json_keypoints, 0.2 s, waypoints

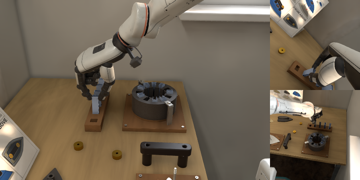R 613 -375 93, 5 -21 -98, 99 -10 7, 4, tips 21 47 177, 22 83 178, 9 62 100, -14 57 89, -30 56 80. Base. Camera 551 370 518, -8 -87 -48, -100 8 1
{"arm": {"points": [606.9, -348.9, 210.1, 600.5, -373.3, 92.2, 624.5, -375.8, 93.9], "thumb": [21.3, 46.6, 176.6], "index": [22.4, 82.8, 178.1], "middle": [9.1, 61.5, 100.3], "ring": [-13.8, 57.3, 89.0], "little": [-29.7, 56.2, 79.9]}, "base": [0.0, 0.0, 0.000]}

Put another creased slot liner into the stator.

{"arm": {"points": [606.8, -348.2, 242.1, 602.3, -373.3, 124.4, 622.1, -375.4, 125.8], "thumb": [22.0, 54.2, 175.2], "index": [23.4, 75.9, 176.1], "middle": [9.0, 61.4, 96.3], "ring": [-13.8, 58.3, 85.0], "little": [-28.8, 56.7, 76.9]}, "base": [1.0, -0.1, 0.000]}
